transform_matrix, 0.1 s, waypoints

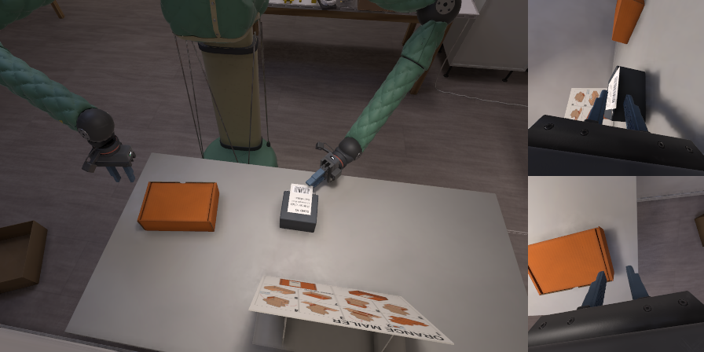R 722 -154 186, 13 1 -99, 11 -99 0, 36. L 608 437 77, 74 -66 -13, -10 9 -99, 30. Base. Camera 1189 375 959, -56 -10 -82, -13 99 -3
right matrix: 0.985 0.107 0.134 0.722 0.107 -0.994 0.013 -0.154 0.134 0.001 -0.991 0.186; gripper: 0.036
left matrix: -0.665 -0.102 0.740 0.608 -0.747 0.086 -0.659 0.437 0.003 -0.991 -0.134 0.077; gripper: 0.030
base: 0.000 0.000 0.000

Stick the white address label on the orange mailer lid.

right matrix: 0.983 0.116 0.140 0.722 0.115 -0.993 0.012 -0.154 0.141 0.004 -0.990 0.187
left matrix: -0.668 -0.110 0.736 0.608 -0.744 0.090 -0.662 0.437 0.007 -0.990 -0.142 0.077; gripper: 0.000
